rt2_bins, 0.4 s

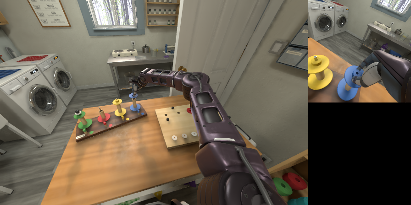R 682 -235 157, 7 34 -94, 98 -21 0, 9, tips 13 24 105, 13 53 106, 5 37 56, -9 35 50, -18 34 45. Base. Head -32 39. Camera 124 -48 551, 65 -41 -64, -53 -85 0

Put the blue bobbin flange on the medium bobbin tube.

0 128 129 121 128 128 128 255 128 128 128 128 128 128 128 128 128 128 128 128 128 128 128 128 128 128 128 128
